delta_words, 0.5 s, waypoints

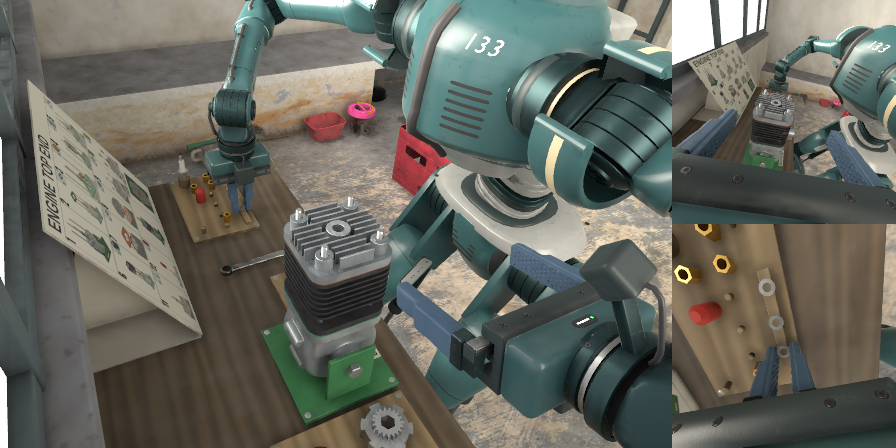R -148 619 808, 0 100 1, 89 -1 45, 15. L 131 293 298, -44 26 86, 89 0 46, 110. Base. Camera 1366, 4 63 78, 100 -6 0

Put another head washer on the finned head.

R right 20 up 92 near 47 tipaway 0 close 4 L tipaway 0 B500500500
